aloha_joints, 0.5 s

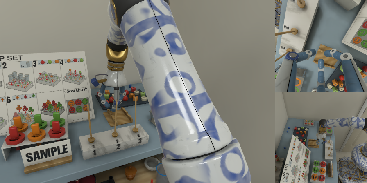R joints -10 36 -23 81 20 66 -10, 591 -27 98, 2 7 -100, 99 -12 1, 25, tips 0 -25 145, 16 9 144, -16 9 144. Torso joints 474. Base. Camera -21 174 438, 82 -41 -40, -43 -90 5
[-0.180, 0.626, -0.409, 1.414, 0.341, 1.155, -0.178, 0.18, 0.000, -0.025, 0.145, 0.016, 0.009, 0.144, -0.016, 0.009, 0.144, 0.474, 0.000, 0.000, 0.000]

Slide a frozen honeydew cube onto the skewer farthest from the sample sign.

[-0.185, 0.655, -0.403, 1.415, 0.336, 1.130, -0.180, 0.27, 0.000, -0.028, 0.146, 0.024, 0.013, 0.147, -0.023, 0.014, 0.147, 0.474, 0.000, 0.000, 0.000]
